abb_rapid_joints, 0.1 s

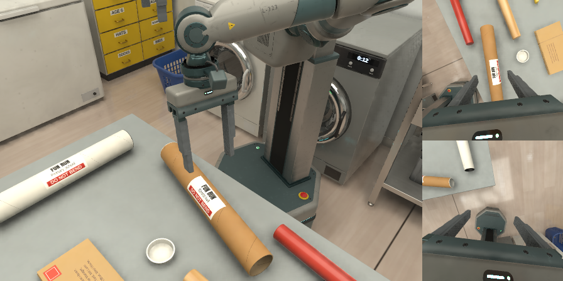R joints 109 7 -67 86 -71 115 -93, 520 42 322, 0 0 -100, 0 -100 0, 128. L joints -37 129 30 93 111 -81 -63, 584 517 165, -1 18 -98, 100 7 0, 87. Torso joints 620. Camera 823 992 636, -36 -69 -63, -89 45 0
T_ROB_R: MoveAbsJ [109.4,6.6,-67.1,85.6,-70.9,115.2,-92.8], vmax, fine, tool0;
T_ROB_R: g_MoveTo 128.0;
T_ROB_L: MoveAbsJ [-36.6,129.3,29.5,92.5,111.4,-80.6,-63.0], vmax, fine, tool0;
T_ROB_L: g_MoveTo 86.9;
Set_torso [619.7];

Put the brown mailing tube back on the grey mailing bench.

Stop;
